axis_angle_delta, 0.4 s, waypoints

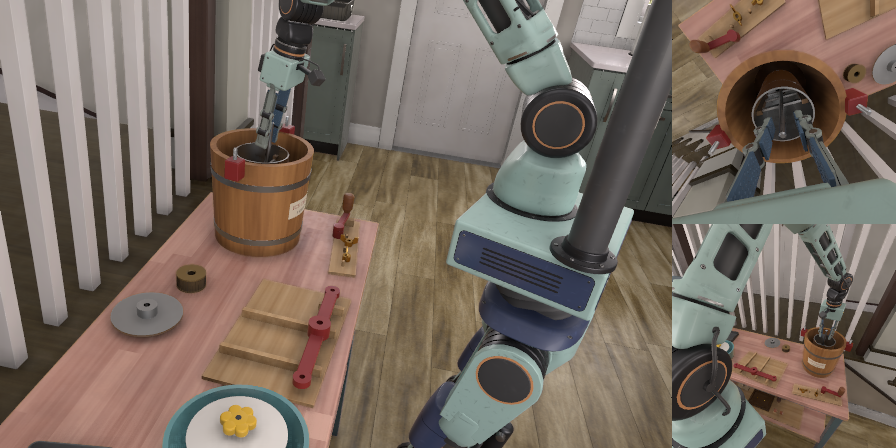R 599 -16 255, 18 5 -98, -21 98 1, 36. Base. Camera -119 916 685, 43 -77 -47, -84 -54 11

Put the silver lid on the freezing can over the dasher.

position: -0.1 0.7 6.3; rotation: -0.08 0.62 0.78 0.7
base: 0.0 0.0 0.0
